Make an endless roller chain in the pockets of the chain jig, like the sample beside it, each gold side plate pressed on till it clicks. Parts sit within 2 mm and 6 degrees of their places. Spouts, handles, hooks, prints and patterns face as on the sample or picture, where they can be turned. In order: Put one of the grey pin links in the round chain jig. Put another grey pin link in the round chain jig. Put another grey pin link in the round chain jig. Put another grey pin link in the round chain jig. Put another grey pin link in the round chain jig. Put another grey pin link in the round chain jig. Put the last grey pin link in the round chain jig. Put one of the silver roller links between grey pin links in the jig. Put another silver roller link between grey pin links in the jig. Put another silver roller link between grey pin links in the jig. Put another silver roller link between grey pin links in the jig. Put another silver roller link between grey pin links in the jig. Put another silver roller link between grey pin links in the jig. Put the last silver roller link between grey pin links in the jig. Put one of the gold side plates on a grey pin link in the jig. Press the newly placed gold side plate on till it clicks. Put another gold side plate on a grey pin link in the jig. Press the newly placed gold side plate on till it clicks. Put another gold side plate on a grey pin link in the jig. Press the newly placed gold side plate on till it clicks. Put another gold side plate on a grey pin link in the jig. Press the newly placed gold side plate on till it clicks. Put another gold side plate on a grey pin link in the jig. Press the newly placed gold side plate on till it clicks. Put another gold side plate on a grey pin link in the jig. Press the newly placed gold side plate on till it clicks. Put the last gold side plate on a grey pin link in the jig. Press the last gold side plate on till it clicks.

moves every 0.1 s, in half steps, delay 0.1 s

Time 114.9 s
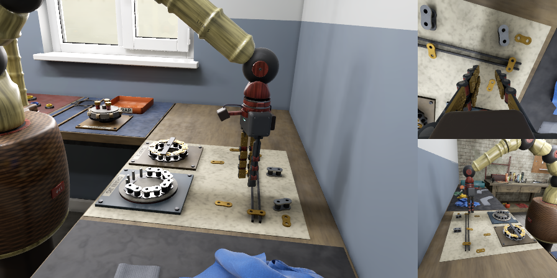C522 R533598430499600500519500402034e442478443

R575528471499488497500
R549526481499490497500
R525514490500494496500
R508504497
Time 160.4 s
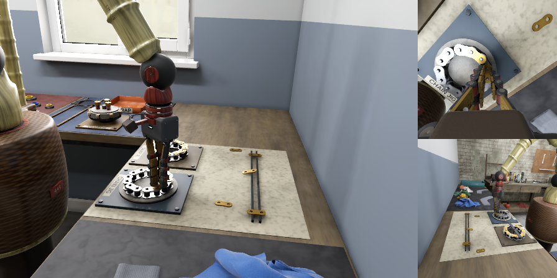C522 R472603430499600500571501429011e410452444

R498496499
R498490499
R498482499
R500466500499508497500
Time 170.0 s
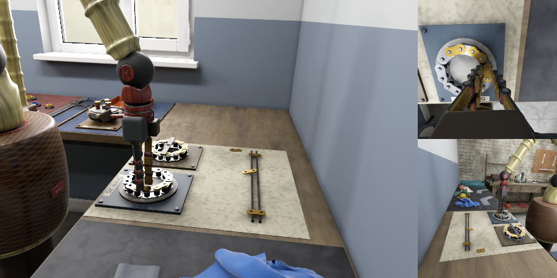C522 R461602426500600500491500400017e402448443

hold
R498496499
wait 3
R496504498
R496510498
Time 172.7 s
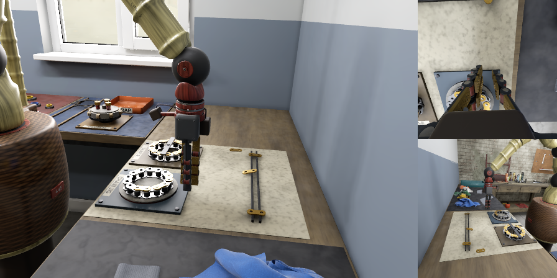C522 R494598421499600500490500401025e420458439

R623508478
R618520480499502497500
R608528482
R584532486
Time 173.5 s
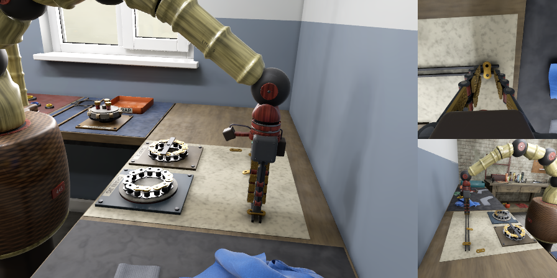C522 R533607414499600501488500401030e444485435

hold
R498498499
hold
R498498499
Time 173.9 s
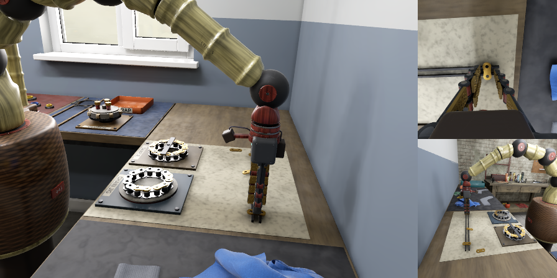C522 R533607414500600501488501401030e444486434

R498506499
R498516499
R499518502
R499512502
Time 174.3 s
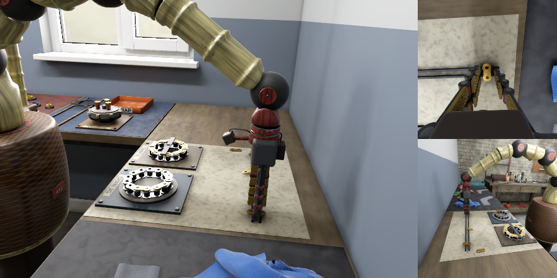C522 R534609414500600501488501401030e445487434

R497504501
R496500500498500499470
hold
hold
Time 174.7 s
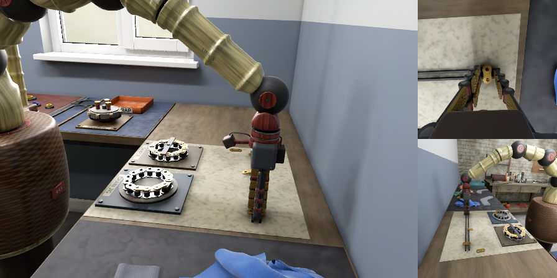C522 R534611414500600501488501401030e445488434

hold
hold
hold
hold
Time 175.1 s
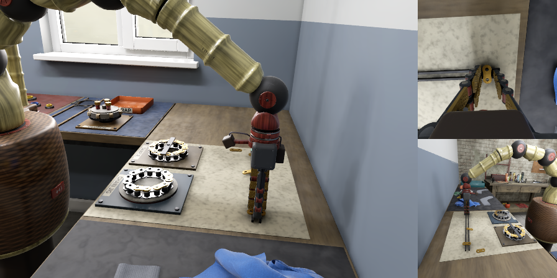C522 R534611414500600500488500401024e445488435

hold
hold
hold
hold
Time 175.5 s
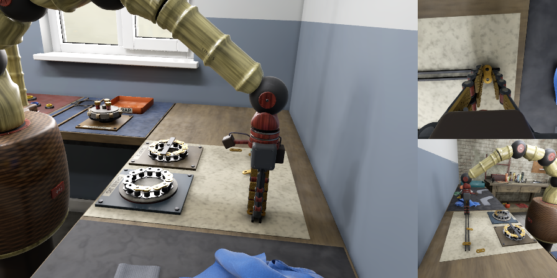C522 R534611414500600500488500401020e445488435

hold
R497492501
R493482501502502501500
R479460503500510500500
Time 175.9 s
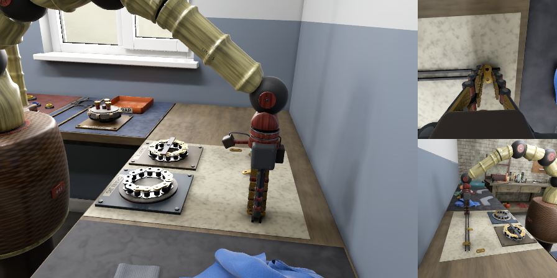C522 R534611415500600500488500401020e445488435

R456442508500520500500
R422436516501530498500
R394448523500534500500
R375468525499536502500
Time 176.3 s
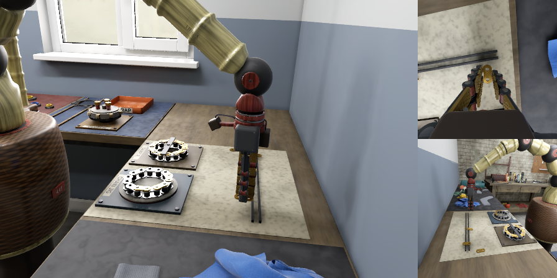C522 R522601417501600501472501404020e437475436

R369486529501536503500
R366498530501536503500
R365500529501536503500
R365498529501536503500
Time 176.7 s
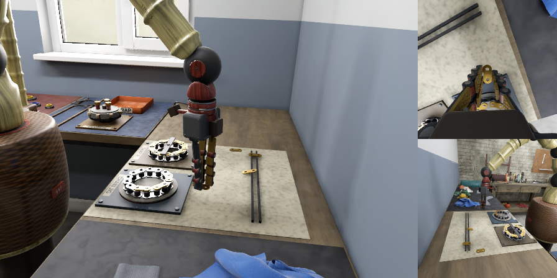C522 R496598423502600500449501414020e421459440

R365498529501536503500
R366498527501536503500
R370498527501536503500
R387502524501534503500
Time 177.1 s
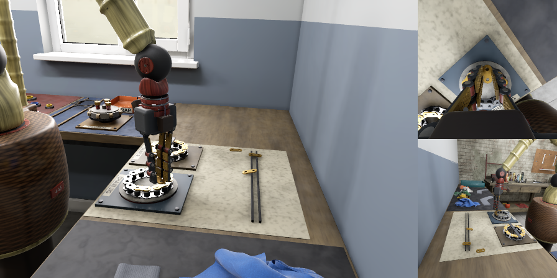C522 R468598429502600500428501430020e405448444

R407506518501532503500
R439512511501524503500
R469512505502516501500
R490508502
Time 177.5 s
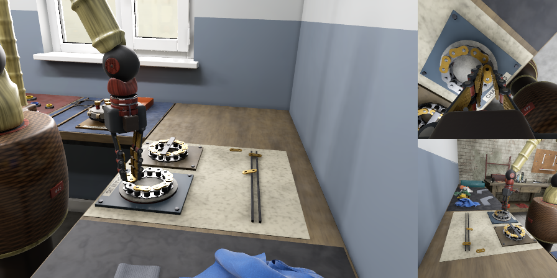C522 R451600433501600500416500446020e395444446

R496504500500502500500
hold
hold
hold
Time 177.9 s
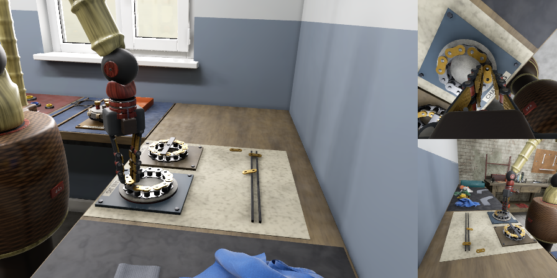C522 R451602433500600500415500448020e395444446

hold
R499502497
R499508497
R498510499
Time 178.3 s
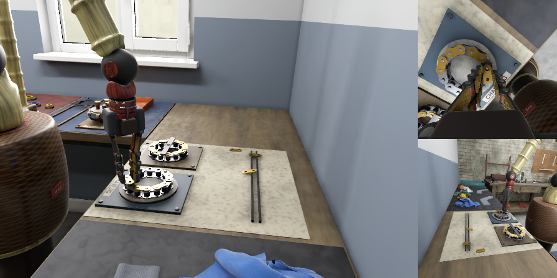C522 R451602433500600500415500448020e395444446

R498506499
R498504499500500500500
hold
hold
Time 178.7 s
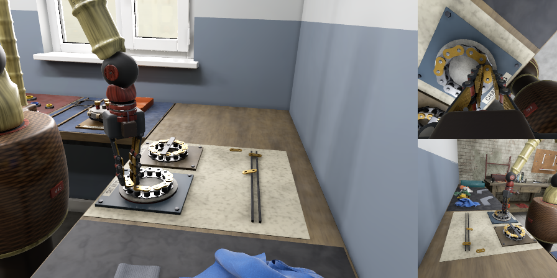C522 R451603433500600500415500448020e397445446

hold
R498496499
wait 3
R498498499500500500510
R498498499500500500507
hold
hold
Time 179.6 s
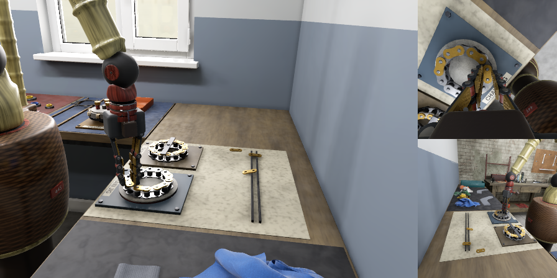C522 R451603433500600500415500448020e397445446

hold
hold
R498494499
R497490501
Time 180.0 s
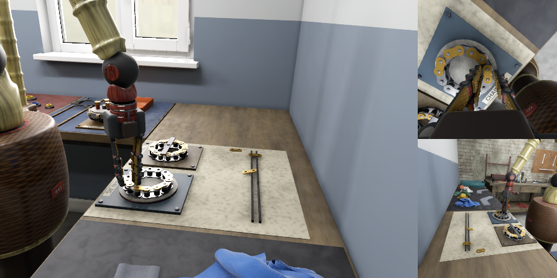C522 R451604433500600500415500448027e397445446

R497488501500500500484
hold
hold
hold
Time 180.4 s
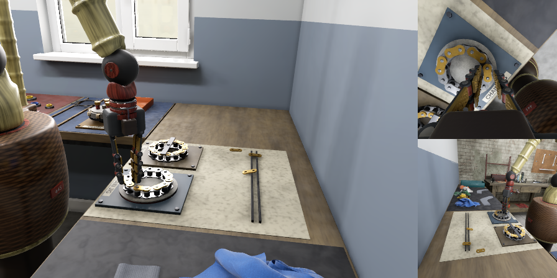C522 R451602433500600500415500448027e396445446

hold
R496496498
hold
hold
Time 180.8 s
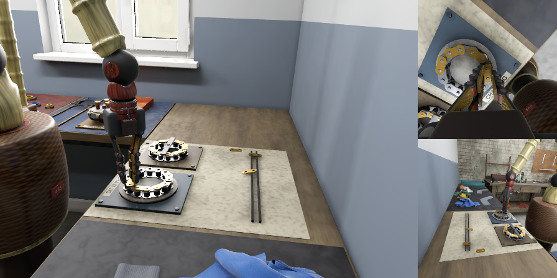C522 R451602433500600500415500448011e396445446

hold
hold
R498504499
R497510501
R496518500
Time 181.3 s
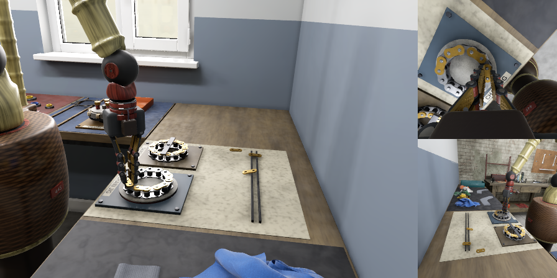C522 R450603433500600500415500448011e396445446

R496524500
R496526500
hold
hold
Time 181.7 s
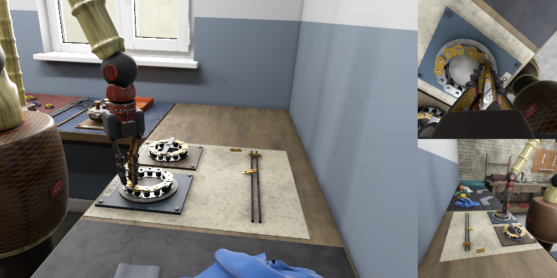C522 R450603433501600500415500448011e397446446

R496508498
R498496499
R500488500
R502480501498496499500
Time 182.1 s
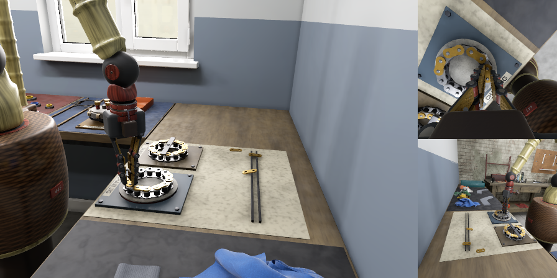C522 R451603433500600500415500448011e397446446

R514466509498490499500
R534456518497482496519
R568460530495474496500
R593472542492468494500
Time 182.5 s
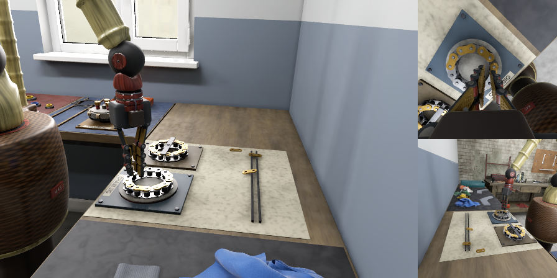C522 R456597435501600498420500440011e394443448

R614486549493468492500
R618494554492468489500
R620496555493468488500
R620496555493468488500
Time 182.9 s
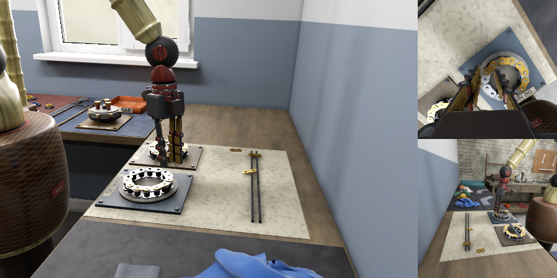C522 R479595446507599493436499423030e403446454

R623496554495468487500
R621500553495466487500
R621510553495466487500
R621520553496468485500
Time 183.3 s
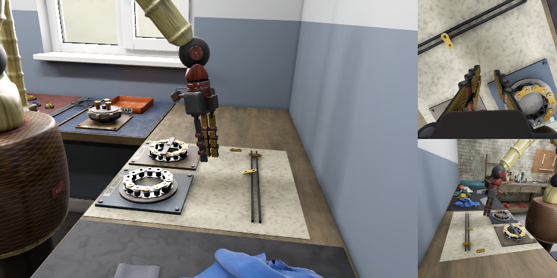C522 R505595457516598491456499410030e416453459

R615534552498468486500
R607542546498468486500
R580544536499470488500
R553538523500476491500
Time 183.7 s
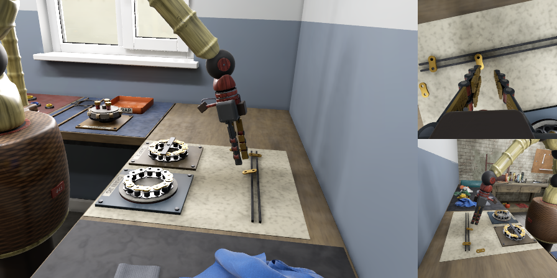C522 R529603468526596493477499403030e429466464

R525522507501486494500
R506510501502494496500
hold
R497498496
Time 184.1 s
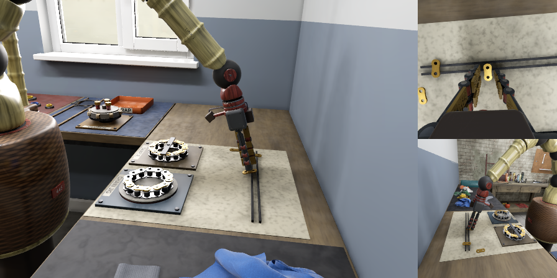C522 R534608470529596496486500401030e435472465

hold
hold
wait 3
R497494496
hold
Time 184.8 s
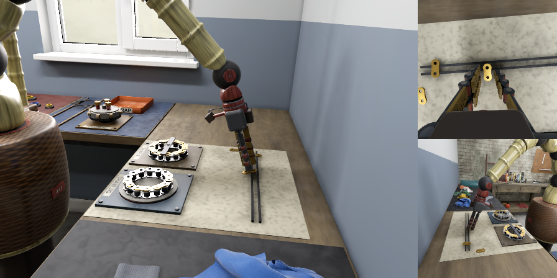C522 R534608470529596496486500401030e435472465

hold
hold
R500508500501498498500
R503518499503498499500
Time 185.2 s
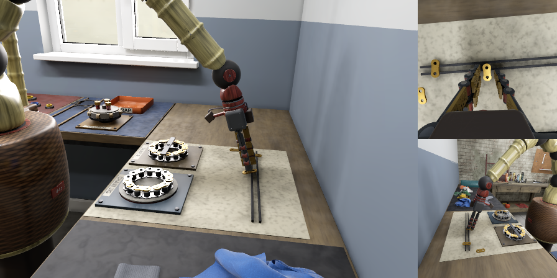C522 R534608470529596496486500401030e435472465

R503520499502498501500
R504510497
R498504499
hold
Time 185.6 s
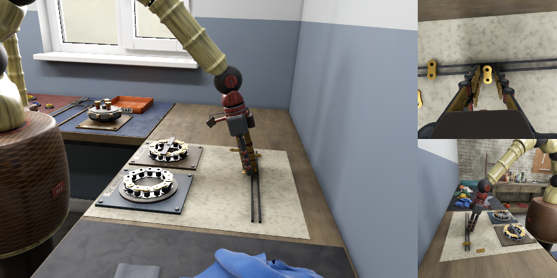C522 R535611470529596497487501401030e436474465

hold
R496500498500500500470
hold
hold
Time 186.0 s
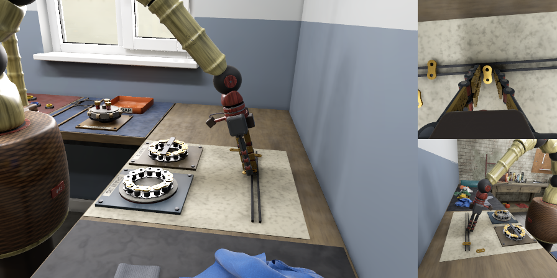C522 R535611470529596497487501401030e437475465

hold
hold
hold
hold
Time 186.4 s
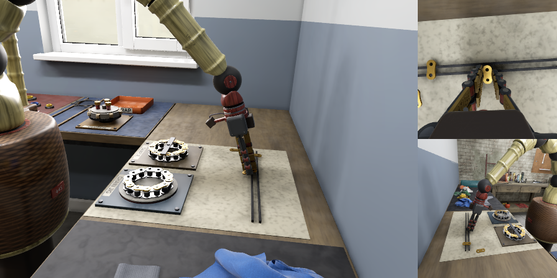C522 R535612470529596497487501401020e437475465

hold
hold
hold
R498492499
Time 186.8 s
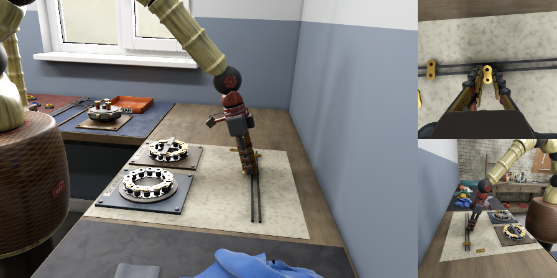C522 R535612470529596497487501401020e437475465

R494482499502496501500
R478456494502484501500
R456432486501470503500
R427420477499460506500
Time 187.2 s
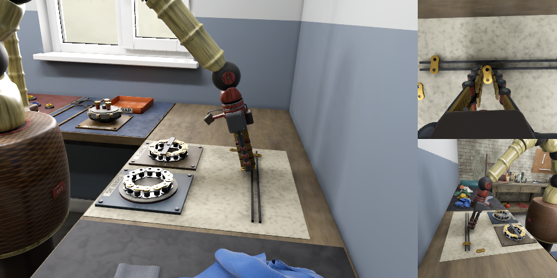C522 R532607469529596500494501400020e434472464

R399428470499452511500
R381452466498450514500
R373476464498448514500
R371494464495448515500
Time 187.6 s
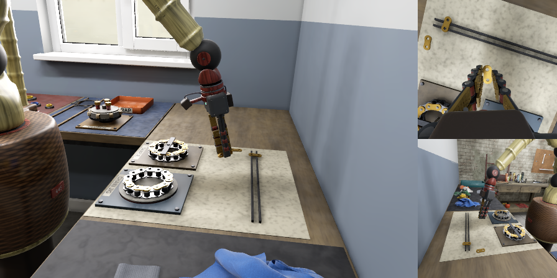C522 R511595463522597507527501404020e421457458

R372498462493448514500
R370498461491450514500
R368498460492450512500
R368500462490448511500
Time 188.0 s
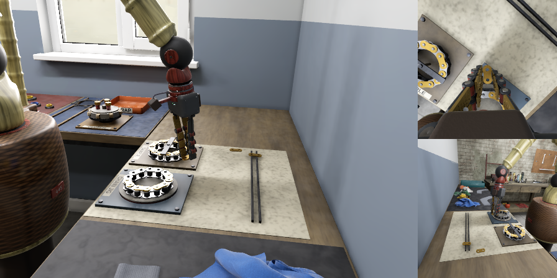C522 R486594456511599508560501420020e409449454

R370504461490448511500
R376514463489448510500
R386522464489450508500
R412526472490454506500
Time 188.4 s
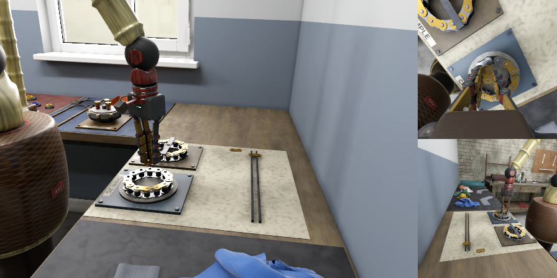C522 R460596449502600504585500447020e397444452

R441524481493462506500
R468518489496476505500
R487510494
hold
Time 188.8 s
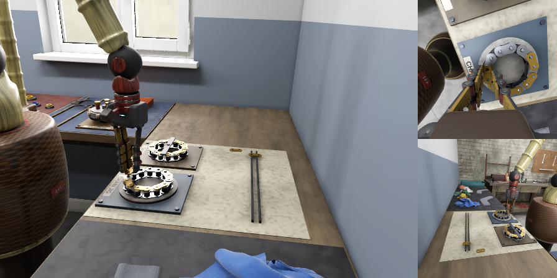C522 R449601445499600501594501467020e394444452

hold
hold
R498502499
R498508499
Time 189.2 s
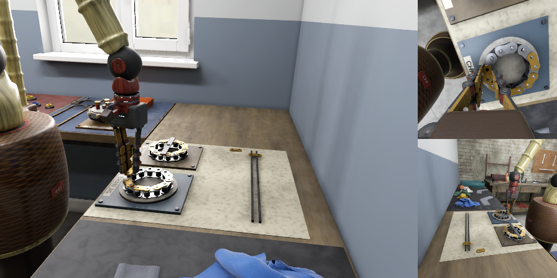C522 R449602445499600500594501467020e394444452

R498508499
R498506499
hold
hold
